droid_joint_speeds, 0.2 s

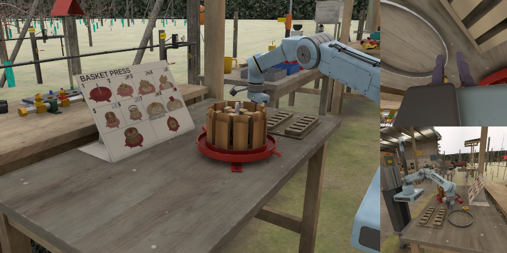R joints 25 69 -9 44 -11 80 67, 685 -332 853, 2 3 -100, -84 54 0, 22. Torso joints 506. Base. Camera 93 908 1256, 56 -76 -32, -81 -59 -1

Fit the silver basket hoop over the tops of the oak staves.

[-0.05, 0.00, -0.05, 0.07, -0.09, -0.08, -0.07, 0.69, 0.000, 0.000, 0.000, 0.00]
